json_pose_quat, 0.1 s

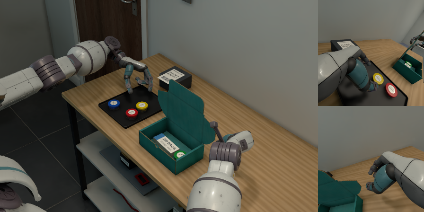R 888 -235 173, 27 72 -64, 94 -35 0, 29, tips 21 33 153, 30 83 154, 6 83 155. L 933 334 79, -37 -67 -64, -87 49 1, 45, tips 21 -13 153, 22 -103 155, 9 -54 92. Base. Camera -7 -922 1153, 51 61 -60, 77 -64 0
{"right": {"position": [0.888, -0.235, 0.173], "rotation": [0.242, -0.744, -0.517, -0.347], "gripper": 0.029, "thumb": [0.021, 0.033, 0.153], "index": [0.030, 0.083, 0.154], "middle": [0.006, 0.083, 0.155]}, "left": {"position": [0.933, 0.334, 0.079], "rotation": [0.365, 0.461, -0.781, 0.212], "gripper": 0.045, "thumb": [0.021, -0.013, 0.153], "index": [0.022, -0.103, 0.155], "middle": [0.009, -0.054, 0.092]}, "base": [0.000, 0.000, 0.000]}

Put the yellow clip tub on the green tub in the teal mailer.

{"right": {"position": [0.888, -0.236, 0.173], "gripper": 0.030}, "left": {"position": [0.930, 0.330, 0.072], "rotation": [0.366, 0.459, -0.782, 0.211], "gripper": 0.046, "middle": [0.009, -0.054, 0.093]}}
